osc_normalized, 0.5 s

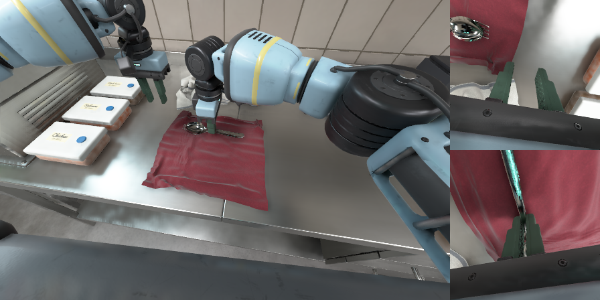R 560 83 25, 0 1 -100, -100 6 0, 6. L 591 247 103, 0 -1 -100, 7 100 -1, 31. Base. Head 6 53. Camera 199 7 393, 60 6 -79, 10 -100 0

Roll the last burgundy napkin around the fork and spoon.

[0.000, -0.001, -0.013, 0.000, 0.000, 0.000, 0.63, 0.000, 0.000, 0.000, 0.000, 0.000, 0.000, 0.43, 0.000, 0.000, 0.000, 0.000, 0.000]
